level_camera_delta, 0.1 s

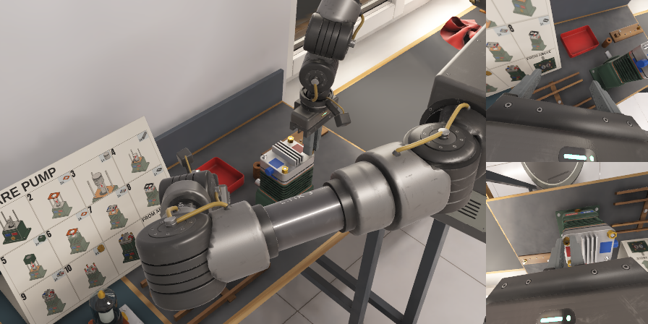R 157 909 1048, 0 100 0, -66 0 -75, 12. L -91 931 897, -10 75 66, 99 0 15, 94. Camera 1128, 0 67 74, 100 0 0

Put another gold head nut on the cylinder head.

R500501500500535500497 L500500500
